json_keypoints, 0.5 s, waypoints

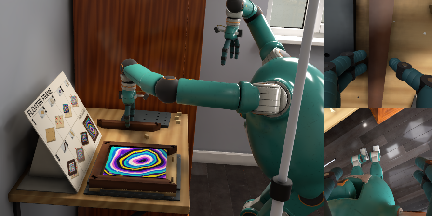R 281 -177 283, 0 0 -100, -17 -99 0, 113, tips 0 -65 145, 12 64 147, -12 65 146. L 624 121 34, 0 0 -100, -29 96 0, 34, tips 0 26 145, 12 -25 147, -12 -25 146. Base. Camera -13 1618 736, 29 -89 -36, -94 -33 5
{"right": {"points": [281.0, -176.8, 403.1, 292.6, -111.8, 283.0, 269.9, -242.4, 283.2], "thumb": [0.0, -65.1, 145.3], "index": [11.5, 64.4, 146.8], "middle": [-11.5, 64.9, 146.3]}, "left": {"points": [623.9, 120.8, 153.7, 615.9, 146.6, 33.8, 631.5, 95.1, 33.7], "thumb": [0.0, 25.9, 145.4], "index": [11.5, -25.4, 147.0], "middle": [-11.5, -24.6, 146.3]}, "base": [0.0, 0.0, 0.000]}

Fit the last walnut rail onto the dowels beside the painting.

{"right": {"points": [280.7, -176.7, 403.3, 292.2, -111.7, 283.2, 269.7, -242.2, 283.4], "thumb": [0.0, -65.3, 145.3], "index": [11.5, 63.9, 146.5], "middle": [-11.5, 64.9, 146.2]}, "left": {"points": [624.0, 120.8, 153.0, 617.7, 141.0, 33.0, 630.0, 100.3, 33.0], "thumb": [0.0, 23.0, 145.6], "index": [11.5, -22.1, 146.5], "middle": [-11.5, -16.6, 146.4]}}
